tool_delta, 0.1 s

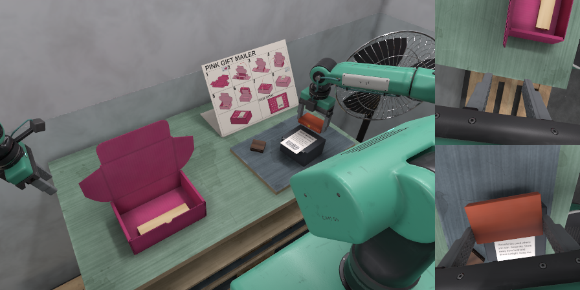R 333 726 891, 1 100 1, 69 0 -72, 94. L -439 601 511, 24 95 20, 55 3 -84, 44. Base. Camera 866, -1 68 73, 100 2 0

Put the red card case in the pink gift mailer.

R437488499500499480489 L499500500 B500500500
